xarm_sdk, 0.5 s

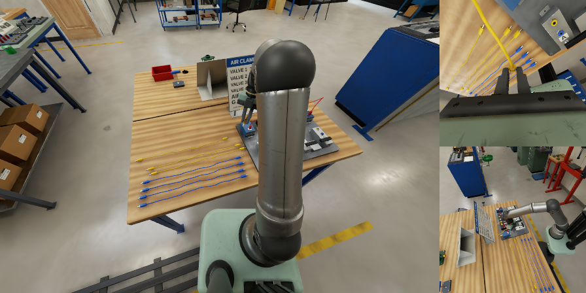R 512 28 208, -31 16 -94, -44 -90 -1, 14. Base. Head 0 55. Camera 4 150 712, 58 0 -82, 0 -100 0
arm.set_servo_cartesian([512.0, 27.8, 208.2, -179.3, 20.4, -26.1])
arm.set_gripper_position(105)
base.move(0.0, 0.0, 0.0)
head.move(0.1, 54.9)

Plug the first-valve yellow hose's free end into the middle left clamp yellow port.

arm.set_servo_cartesian([512.7, -96.3, 243.2, -179.7, -0.6, -8.7])
arm.set_gripper_position(3)
base.move(0.0, 0.1, 0.0)
